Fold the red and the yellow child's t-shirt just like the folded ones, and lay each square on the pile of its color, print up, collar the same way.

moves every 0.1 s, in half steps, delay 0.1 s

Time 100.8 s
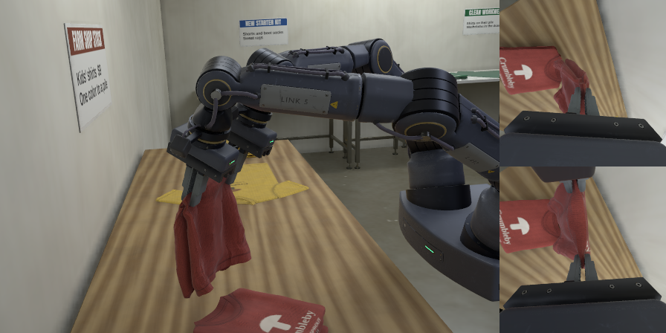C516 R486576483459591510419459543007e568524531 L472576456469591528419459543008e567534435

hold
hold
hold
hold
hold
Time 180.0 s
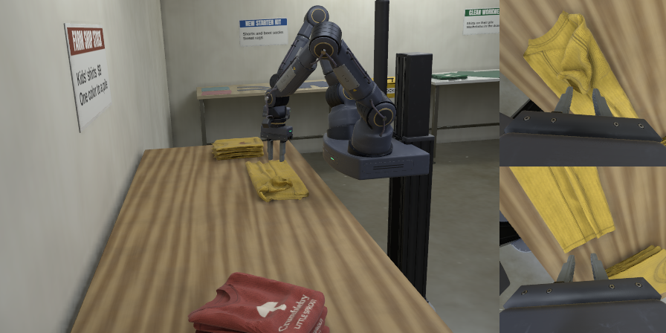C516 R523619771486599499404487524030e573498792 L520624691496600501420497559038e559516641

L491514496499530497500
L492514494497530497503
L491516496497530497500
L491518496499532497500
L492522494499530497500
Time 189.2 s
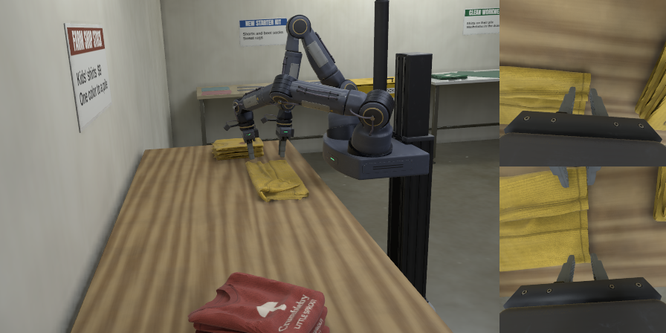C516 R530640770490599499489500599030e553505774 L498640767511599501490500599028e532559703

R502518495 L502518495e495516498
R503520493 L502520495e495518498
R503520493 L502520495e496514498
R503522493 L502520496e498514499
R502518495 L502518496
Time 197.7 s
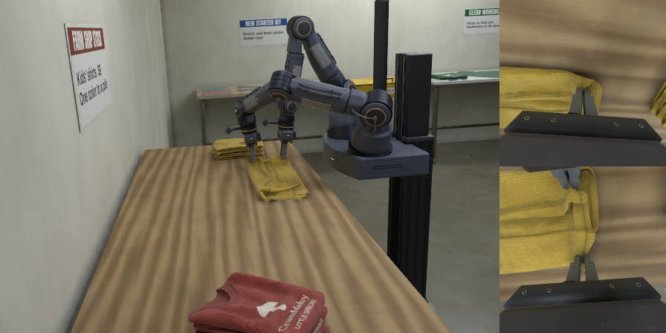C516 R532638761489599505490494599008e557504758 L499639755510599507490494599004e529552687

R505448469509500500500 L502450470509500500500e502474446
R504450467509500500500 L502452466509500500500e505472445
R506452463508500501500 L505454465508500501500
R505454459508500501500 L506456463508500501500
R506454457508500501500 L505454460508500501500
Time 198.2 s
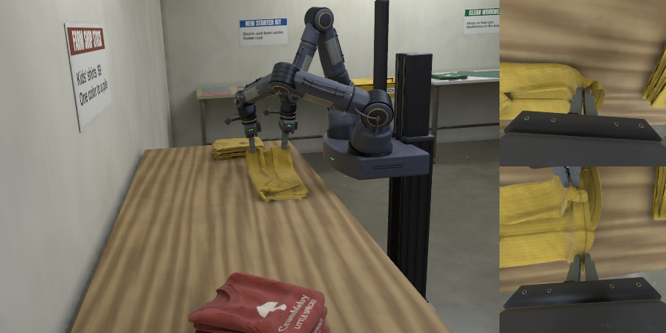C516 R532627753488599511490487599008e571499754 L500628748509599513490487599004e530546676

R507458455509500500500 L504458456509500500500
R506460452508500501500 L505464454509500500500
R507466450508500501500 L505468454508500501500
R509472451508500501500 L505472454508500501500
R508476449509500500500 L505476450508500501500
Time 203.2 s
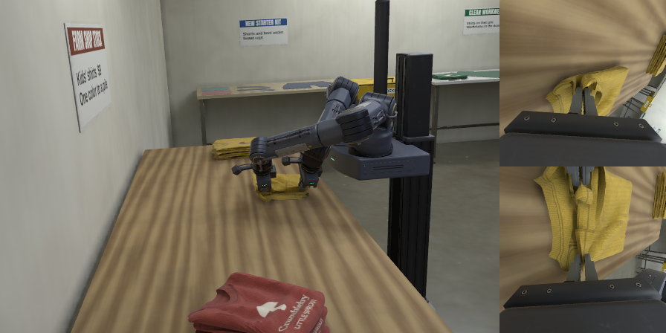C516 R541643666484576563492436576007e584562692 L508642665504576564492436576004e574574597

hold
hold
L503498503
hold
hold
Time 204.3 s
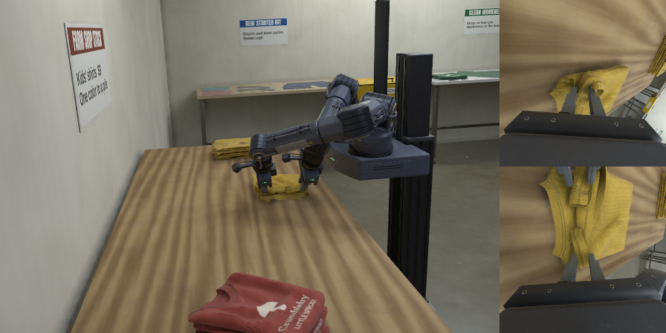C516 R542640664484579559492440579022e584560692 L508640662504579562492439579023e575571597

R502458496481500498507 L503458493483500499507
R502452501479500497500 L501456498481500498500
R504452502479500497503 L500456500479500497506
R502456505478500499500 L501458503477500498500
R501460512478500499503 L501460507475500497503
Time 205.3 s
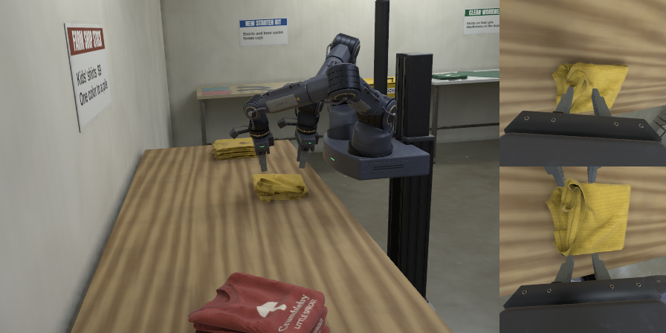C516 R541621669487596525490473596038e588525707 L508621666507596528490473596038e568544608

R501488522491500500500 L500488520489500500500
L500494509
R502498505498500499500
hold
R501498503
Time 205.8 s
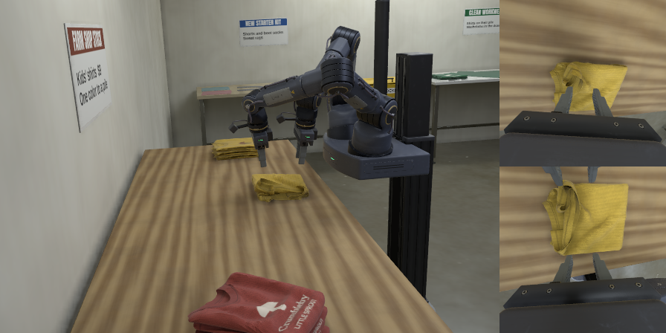C516 R541620672488597520490479597038e589519712 L508619669508597522490479597038e564540612

R500498504 L502498505
R498500510497500501500 L501500512498500499500
R496504518496500500500 L503502519494500499500
R494508528492500499500 L503506528492500499500
R491512535489500500500 L503510537489500500500e470504522
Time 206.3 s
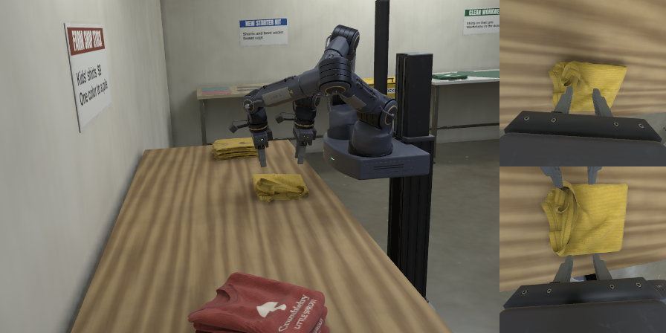C516 R540620674488598518490481598038e588518714 L508620671508598519490482598038e563540614

R489518539487500499500 L504516541487500499500
R489522539486500498500 L505520542486500498500
R489526534485500500500 L503522537485500500500
R493528530485500500500 L502524529485500500500
R495530520487500499500 L504526521487500499500
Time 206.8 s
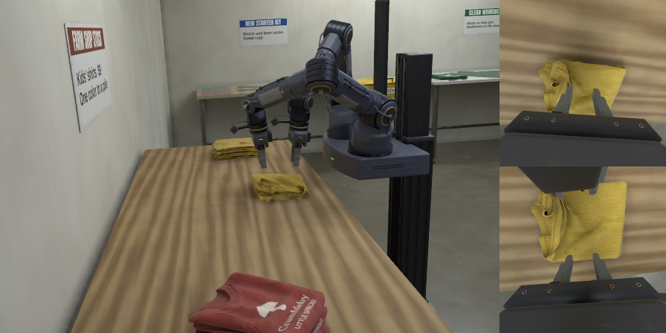C516 R537626683489599506490493599038e584513720 L508625680509599508489493599038e554540621

R499532513489500500500 L502530514489500500500
R499542506492500499500 L501538507492500499500
R502548505 L502542505
R502548505500500500500 L501542503500500500500
R502540501 L502538501
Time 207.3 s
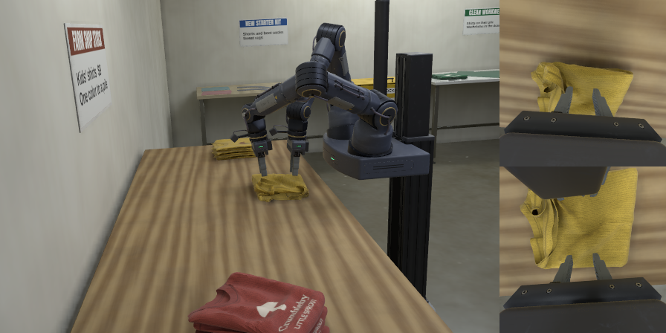C516 R536638686490599499490500600038e577516718 L509636683511599501489500599038e547544627

R502528490 L504528491
R504518477 L505516478
R507510464 L506508463
R509508451 L506506452e522506470
R507506450 L505506450
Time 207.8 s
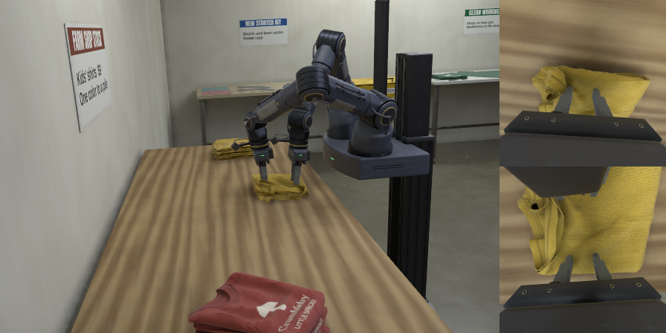C516 R537643680490599499490500599038e576521714 L509641677511599501489500599038e548546624

R506504452 L506506452
R506502457 L506506457
R506502457 L507504459
R506504457 L507502455
R507502455 L507500455
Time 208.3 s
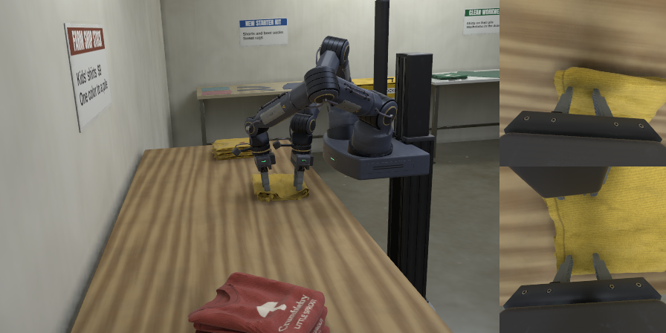C516 R538644667490599499490499599038e578527708 L510642665511599501489500599038e554546618

R505492460 L505494460
R504480467 L504484467
R502466481 L505470480
R504456491 L503460493
R502452505 L501456507e511484500
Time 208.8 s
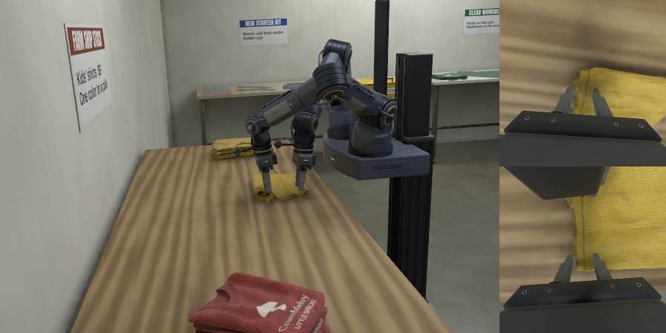C516 R539640659490599500490499599038e580530706 L511639656510599501489500599038e560543614

R500452515 L500458515
R498456523 L499460522
R498458528 L498462528
R499462532 L498466534
R498470534 L499472532
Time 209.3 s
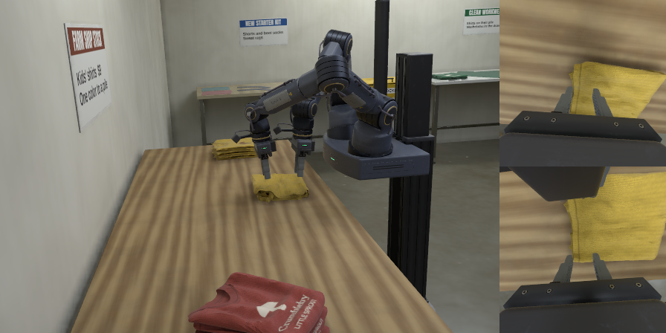C516 R539628663490599499490500600038e582521712 L511628661510599501489500599038e561539616

R498478534 L498478534
R499482537 L499482537
R497482540 L499484541
R498484543 L498484543
R497486547 L497486547
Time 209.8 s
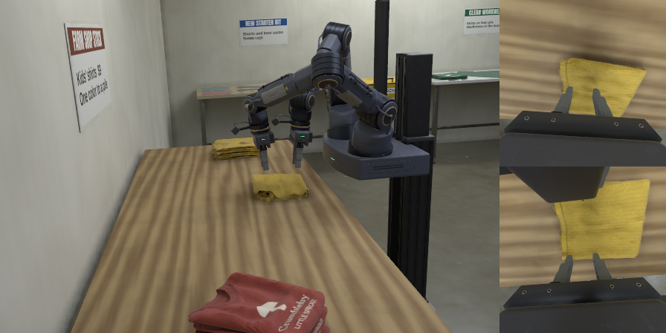C516 R538623672490599499490500599038e582515718 L510623670511599501489500599038e558536620

R496488549e503480523 L496488549
R497492547 L497492547
R499494541 L496494542
R498496534 L498496534
R497498525 L500498524
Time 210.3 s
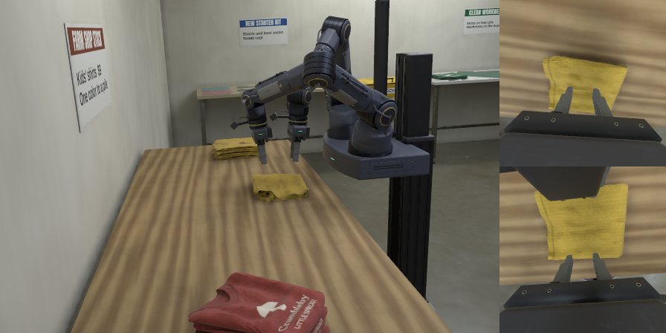C516 R537621683490599499490500599038e583509725 L509621681511599501489500599038e553536626

R500498515 L501498513
Le496508498
hold
R502500501
R501500503 L503498503
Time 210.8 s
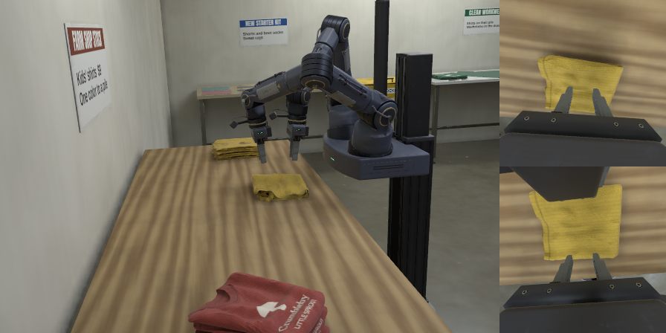C516 R536621686490599499490500599038e582508727 L508621683511599501489500599038e551537627

R504500511 L501500512
R507500519497500501500 L498500519497502501500
R508502530496502500500 L495504531496502500500
R510506537494502499503 L495506540496502500503
R511512544494502499500 L494512548494502499500
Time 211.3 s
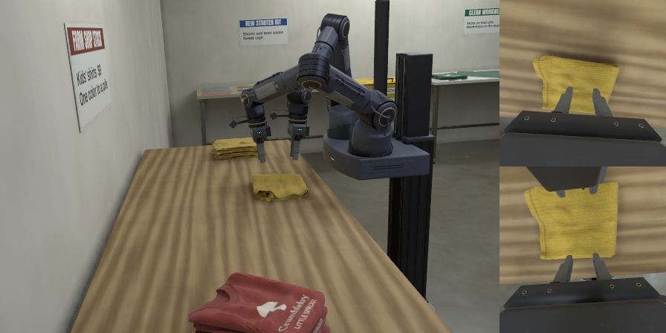C516 R537622690490599497491502600038e582507729 L508622687511599499490502600038e549537630

R513516545494504499505 L494516548494504499505
R512520547494504499500 L494520548494504499500
R509524543494504499500 L496522544494504499506
R504526539494502499500 L495526541493502501500
R502528536494502499500 L496530538493502501500
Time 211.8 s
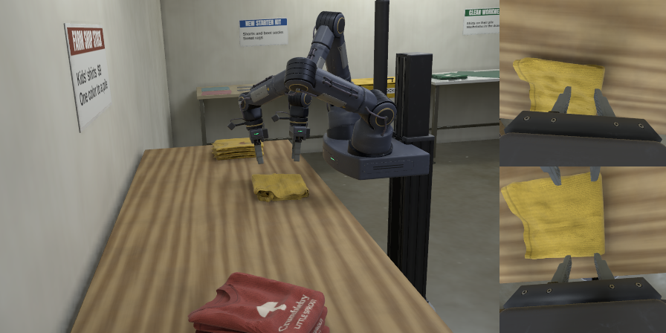C516 R540627701490599492494507600043e579504735 L506627699511599493493507600044e540541640

R500534535494502499500 L497534536494502499500
R499542532494500499500 L499540532494500499500
R498546523496500500500 L498546523496500500500e476534529
R501548513496500500500 L501548513496500500500e480534520
R502544505 L502542505e486528511
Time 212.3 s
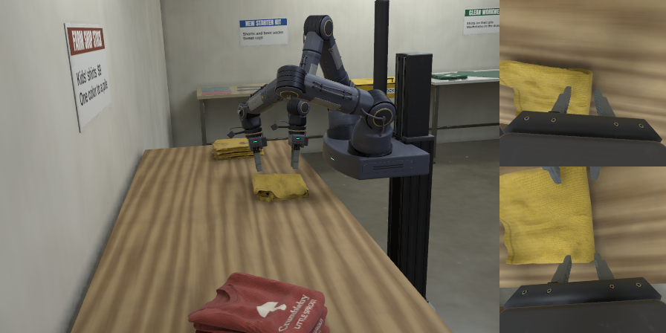C516 R539637708490599487494512599043e568506737 L505638706512599488494513599044e533547651

R503540503 L503538503e490524507
R502530501 L502532501
R502520501 L503522499
R502510501
R502504501 L502502501
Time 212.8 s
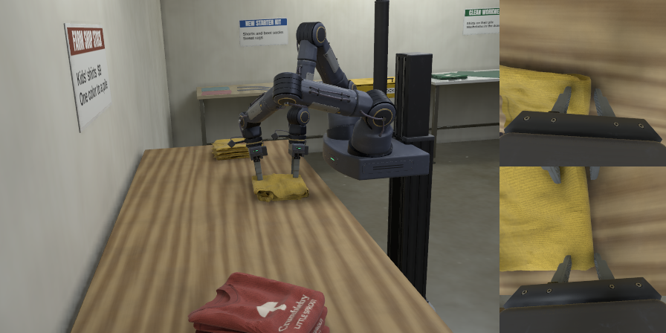C516 R539646709490599486494513599043e560513733 L505646707512599487494514599044e531553653

hold
hold
R502502501 L502502501
R502506501 L502506501
R502510501 L502510501
R502510501 L502510501
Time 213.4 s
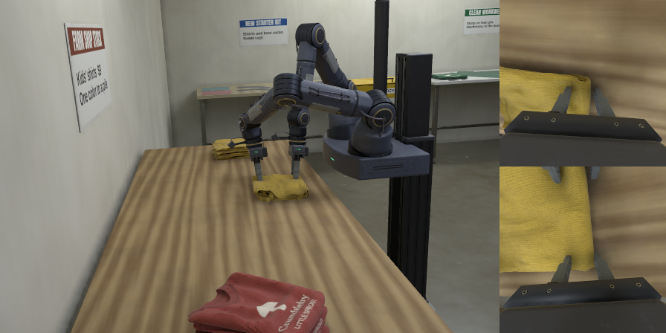C516 R539647709490599486494513599043e560513732 L505647707511599487494513599044e531553653

R502508501 L502510501
R502508501 L502508501
L502506501
hold
hold
hold
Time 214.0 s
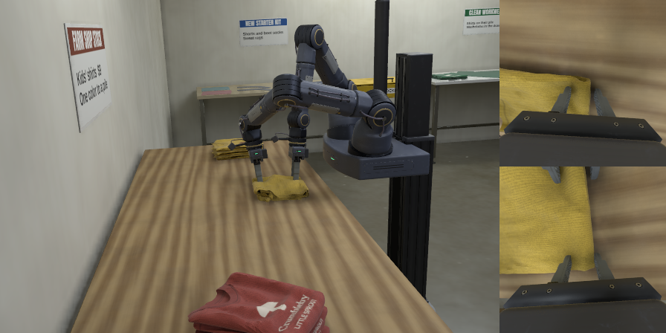C516 R539648709490599486494513599043e558515731 L505648707511598487494514599045e530554653

hold
R501504498498500499497 L503504499500500500496
R502504496497500501493 L502504496498500499492
R502504495496500500500 L502504495
R502504495496500500490 L503504493497500501488
R501504494496500500500 L502504496497500501500
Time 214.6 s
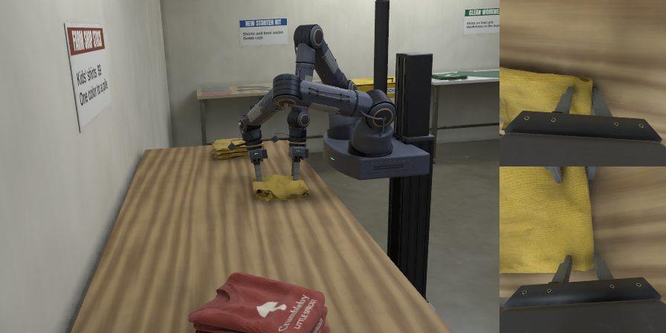C516 R539648708491598485494515599034e557515732 L505648706511598485494516599033e530554654

R502504495496500500494 L502504496498500499495
R502504495494500499500 L502504495496500498500
R502504496494500499495 L502504496496500500496
R502504495494500499500 L502506496496500500500
R502504495494500499495 L502506495494500499495
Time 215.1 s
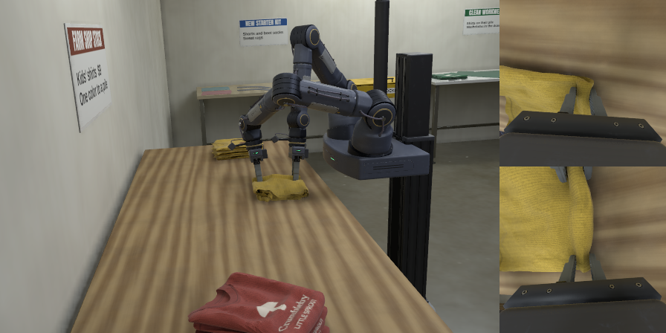C516 R539648707491598480495519598025e555515735 L505648705511598481494519598025e530553655

R502504495494498499500 L502504495494500499500
R502504496494498499495 L502506495494500499495
R502504495491500500500 L503506493492500499500
R502504496489500500495 L503504493489500500494
R502504496487500499500 L503504493487500499500
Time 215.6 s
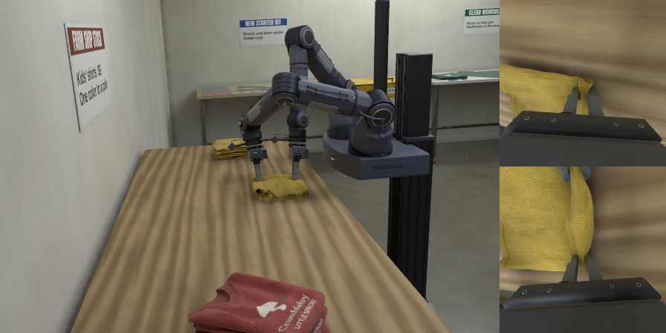C516 R539648705491596473494527596015e548516741 L505648704512596474494527596014e529553659

R502504496487500499493 L503506493487500499493
R504504495492500499493 L502506495489498500493
R503504497498500499494 L502506495496500500495
R503504497500500500494 L502506495500500500495
R503506497500500500494
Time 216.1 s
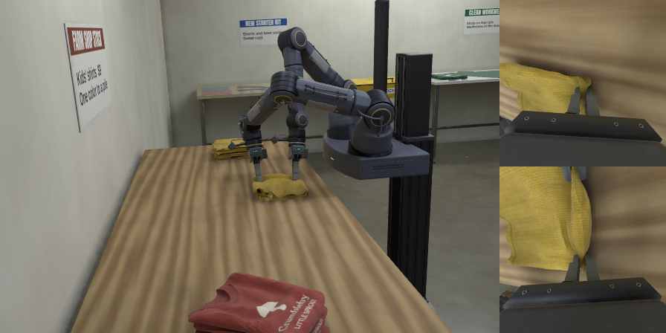C516 R539648705491594467495533594011e543518746 L505648703512594468494533594008e529553662

hold
R503504499501498498495
R503504499501498498495
R503506499500500500495
hold
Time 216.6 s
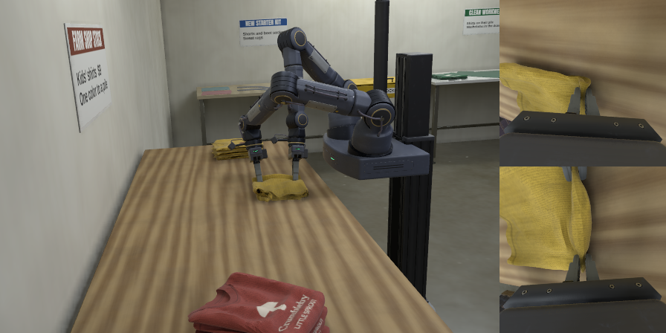C516 R539648705491594467495533594010e543518746 L505648703512594468494533594008e529553662

hold
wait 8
R503496497503500499500 L504500495
R504486495 L503490493503500499500
R504472491504498500500 L505476489504500500500
R505458489506498501500 L504460486506500501500
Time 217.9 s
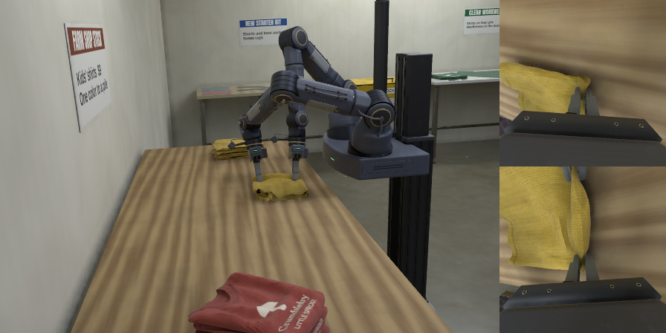C516 R539647704491594467495532595010e545517745 L505647703512594468494532594008e529552661

R504446486506500501500 L504448486506500501500e516472465
R503442484506502501500 L503442484506500501500e519472462
R502442481508500501500 L502442481509500500500
R504442477511500500500 L504440477509500500500
R503440473511500500500 L503440473511500500500
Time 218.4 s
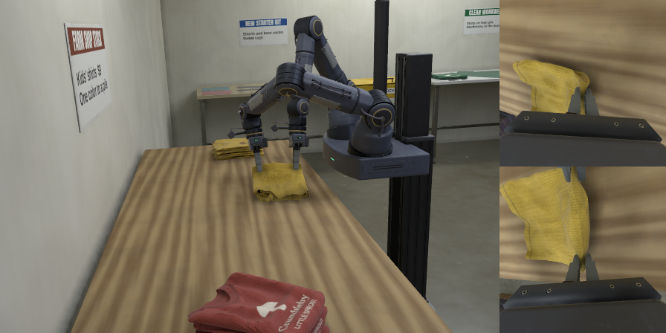C516 R540634701491596473494527596010e561506744 L505635699512596474494526596007e534544653

R504444471511500500500 L504444471511500500500
R504446471511500500500 L502444470511500500500
R505446469511500500500 L503446469509500500500
R503444469511500500500 L503446469511500500500
R504448467510500502500 L503448469511500500500
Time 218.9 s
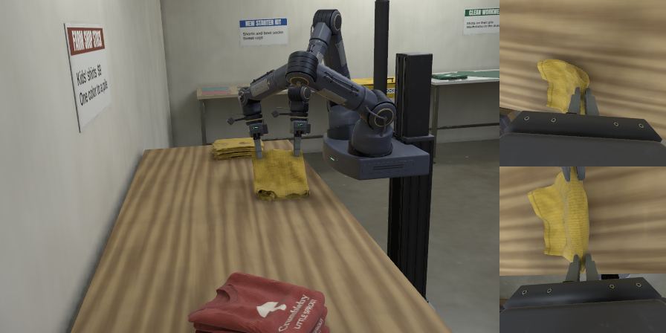C516 R540620693491598482494517598010e578501741 L506620691511598483494517598007e543535642

R506450463510500502500 L504448467511500500500
R506452461511500500500 L506450463511500500500e539482458
R505452459511500500500 L506452461511500500500e540484459
R505452459511500500500 L505452460511500500500e541484463
R503450464513500501500 L503450464511500500500
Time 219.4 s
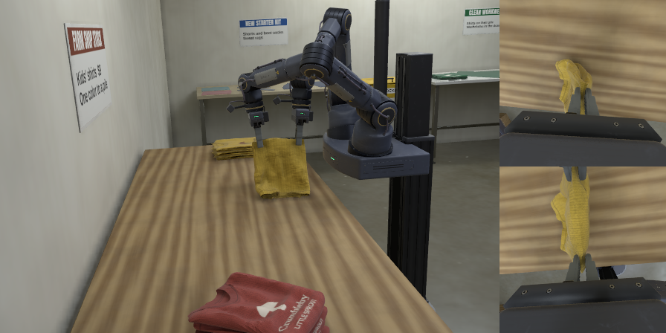C516 R541606682490599493494507600010e587502735 L507606680511599494494507600007e556528630

R499448473513500501500 L501448468511498500500
R496446480511496500500 L497444472511496500500
R492442488511492500500 L495442476511494500500
R491440491510492502500 L492440479511492500500
R490440493510490502500 L490440483510490502500
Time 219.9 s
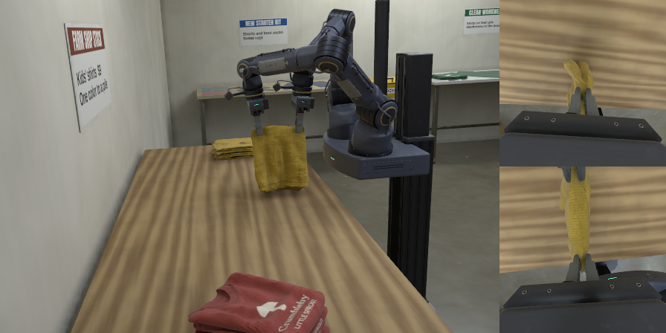C516 R540593676490599502491497600009e588503733 L506593673510599503492497600007e563525625

R487446501510486502500 L485446489510486502500
R481454509508480501500 L480452495508480501500
R471458524508476501500 L474458504508476501500
R463462538508474501500 L469462510505474502500
R458468549505474502500 L469468515505472502500
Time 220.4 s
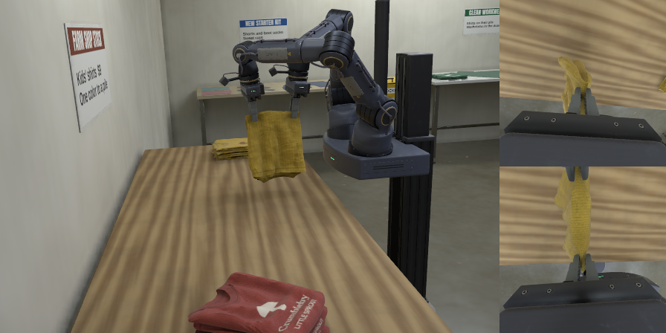C516 R535580677487599508477489597009e586502734 L501580670508599513477489597007e566522625

R458474554505472502500 L470472517505472502500
R458478556505472502500 L472478518505472502500
R462484551505474502500 L475484522505474502500
R461486553505474502500e491492529 L477488522505474502500
R461488553505474504500 L478488525505476504500
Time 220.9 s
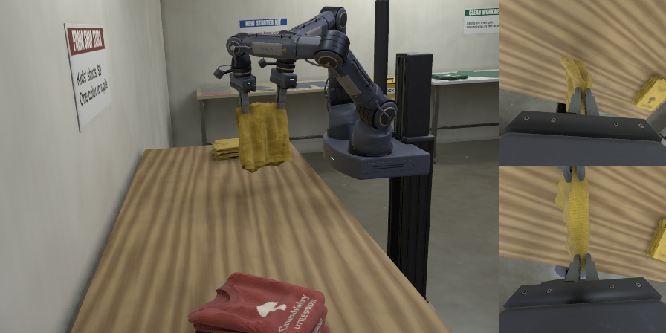C516 R524574689483598510456484588009e582499743 L493574674502598519455484588007e563522629

R461490553505474504500 L479490528505476504500
R464492552505474504500 L480490530505474504500
R461492553505474504500 L478494530503474503500
R461494553505476504500 L477494531503474503500
R461496553504476502500 L479496532505476504500
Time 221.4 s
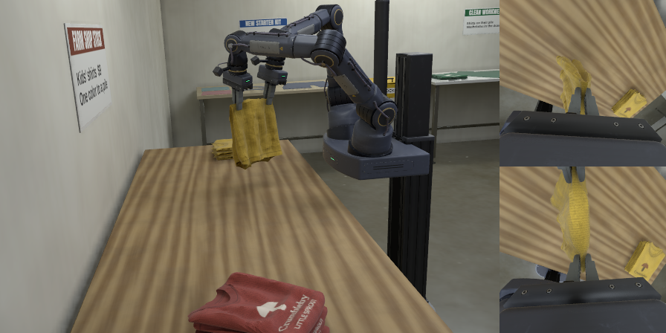C516 R513571702478597509437479575009e580497752 L487571680494597523437479575007e561521632

R459496552503476503500 L482496531505476504500
R460496550503476503500 L482496531503478503500e485504513
R461498548503478503500 L481496533503478503500
R458498549502478505500 L481498533503478503500
R457498551502478505500 L481498533502476505500
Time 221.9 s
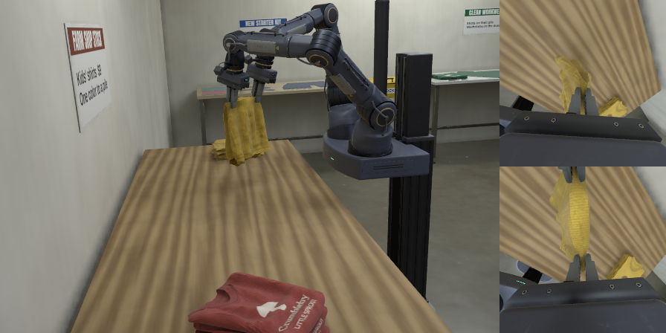C516 R503571715474596507424475560009e576496760 L482571688487596524424475559007e558521636

R461496548503478503500 L481496533502478505500
R459496547505476504500 L481496533502478505500
R457498547502476505500 L480498535503478503500
R457498547502478505500 L480498535503478503500
R455498546502478505500 L480498535502478505500
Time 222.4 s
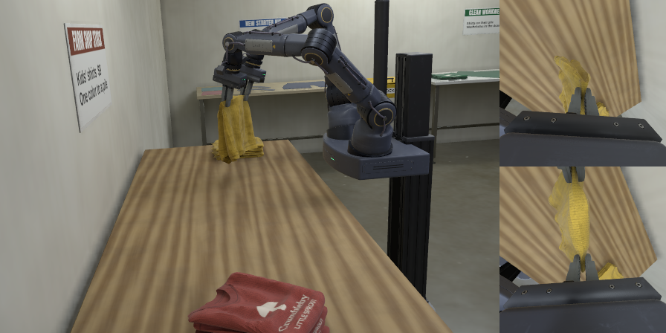C516 R491571727469595503414471542009e573496768 L476571697479595522414471542007e555520642

R454498543502478505500 L480498535502478505500
R456498544502478505500 L479498537502478505500
R456498544502478505500 L477498536500478504500
R454498543500478504500 L479498537500478504500
R453498540500478504500 L480498535502478505500
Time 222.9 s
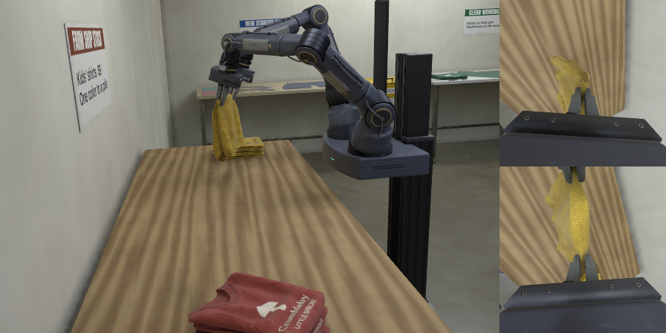C516 R479571739465594499409467524009e568497773 L470571706471594519409467525007e551520650

R455498541502480505500 L480498535501478507500
R455498541502480505500 L477498536501478507500
R455498541500480504500 L478498539500480504500
R453498542499480506500 L476498540500482504500
R453498540499480506500 L476498540499482506500
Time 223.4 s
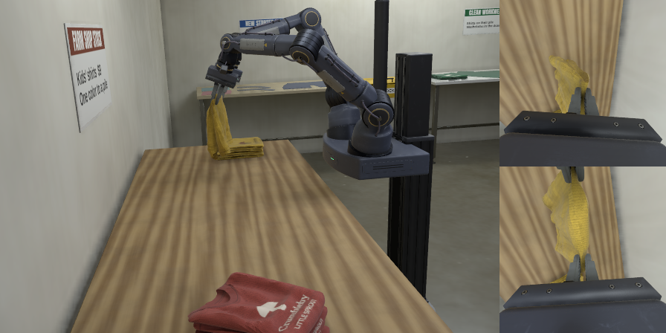C516 R467571749463592492407463507009e562500778 L464571715464592513407463506007e547521660

R454498539501482507500 L478498539499482506500
R460498535502484505500 L480498535499482506500
R465498530500484504500 L482498531500484504500
R474498523500488504500 L486498522500488504500
R483498514500492504500 L491498516501492503500
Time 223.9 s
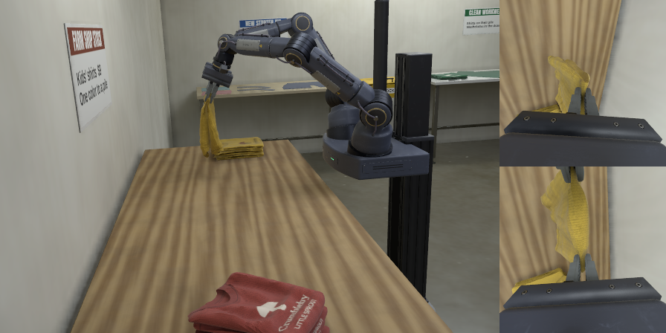C516 R455571759460591486409459493008e554504783 L457571725458591507409459492007e543523673

R493498506 L497498507501496503500
hold
hold
R503498499
hold
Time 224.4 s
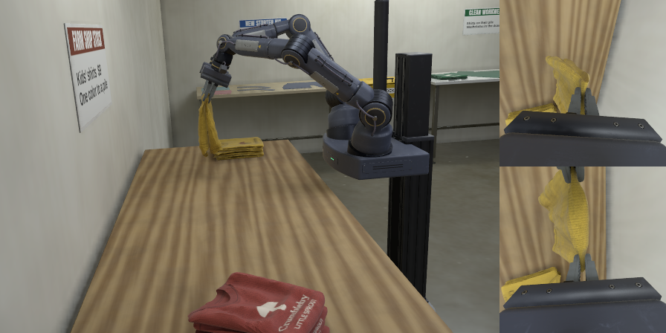C516 R452571761459590485410457490008e553505784 L456571727457590505410458489007e543524676

hold
R503498497 L503498497
R504498495 L504498495
hold
hold
hold
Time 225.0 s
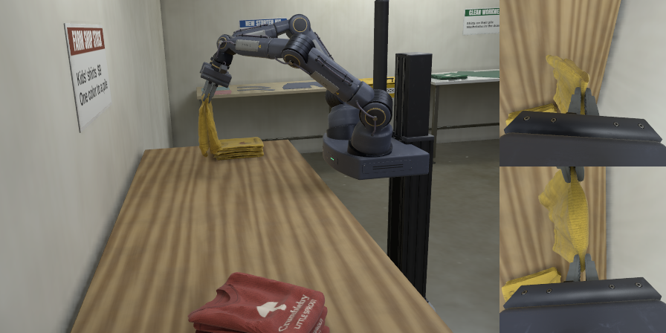C516 R452571761459590485410457490008e553505784 L456571727457590505410458489007e543524675

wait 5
B500498500
B499490500
B497478499
B496466499
B495455498
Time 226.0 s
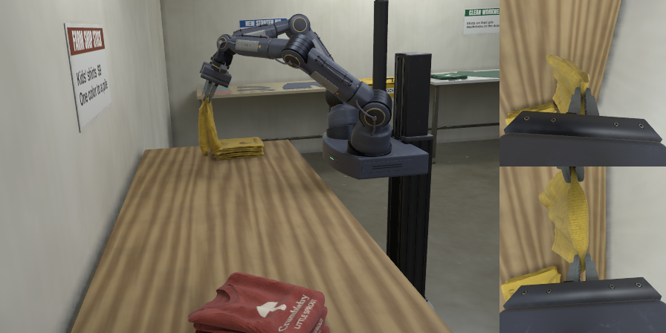C516 R452571764459590485410457490008e553505788 L456571730457590506410458489007e543524679

B494445498
B493438498
R503498503500498500500 B492433498
R503498503 B492433498
B492433498
